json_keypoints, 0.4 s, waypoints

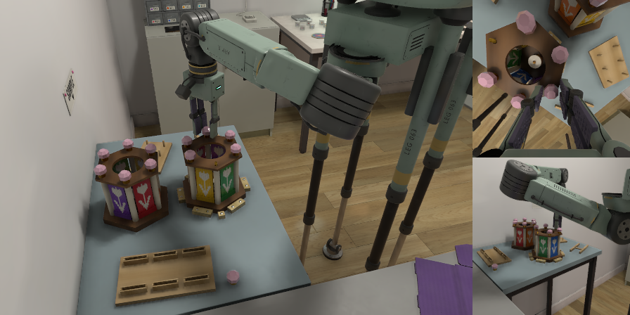R 518 -206 159, 0 0 -100, 24 -97 0, 31. Base. Camera 958 420 617, -53 -61 -59, -76 66 -1
{"arm": {"points": [518.3, -205.4, 278.6, 512.3, -181.1, 158.5, 524.4, -230.4, 158.7]}, "base": [0.0, 0.0, 0.000]}

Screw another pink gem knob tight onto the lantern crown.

{"arm": {"points": [518.9, -206.0, 278.6, 514.0, -197.5, 158.6, 524.1, -214.8, 158.6]}}
